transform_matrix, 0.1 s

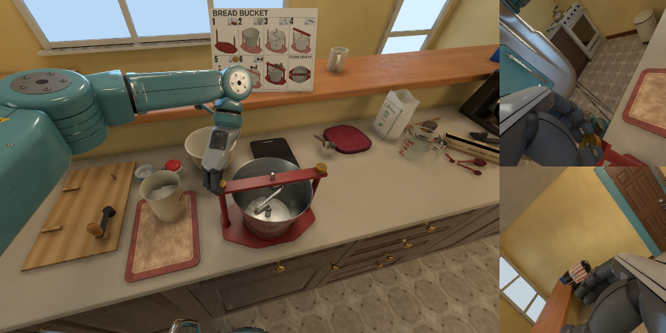R 506 -446 530, 99 0 -14, 0 -100 0, 40, tips 15 19 124, 21 74 125, 4 74 125. L 419 107 216, 0 0 -100, 99 -14 0, 18, tips 20 -32 123, 23 -65 124, 5 -65 124. Base. Head 5 46. Camera 113 7 590, 70 6 -72, 8 -100 0
right matrix: 0.141 0.000 0.990 0.506 0.002 -1.000 0.000 -0.446 0.990 0.002 -0.141 0.530; gripper: 0.040; thumb: 0.015 0.019 0.124; index: 0.021 0.074 0.125; middle: 0.004 0.074 0.125
left matrix: 0.136 0.991 0.005 0.419 0.991 -0.136 0.001 0.107 0.002 0.005 -1.000 0.216; gripper: 0.018; thumb: 0.020 -0.032 0.123; index: 0.023 -0.065 0.124; middle: 0.005 -0.065 0.124
base: 0.000 0.000 0.000
head: 0.081 0.799

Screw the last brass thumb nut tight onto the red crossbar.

right matrix: 0.141 0.001 0.990 0.506 0.002 -1.000 0.001 -0.446 0.990 0.002 -0.141 0.530; thumb: 0.015 0.020 0.124; middle: 0.004 0.075 0.125
left matrix: 0.512 0.859 0.005 0.418 0.859 -0.512 -0.001 0.104 0.002 0.005 -1.000 0.216; gripper: 0.001; thumb: 0.014 -0.062 0.109; index: 0.021 -0.049 0.118; middle: 0.005 -0.048 0.118
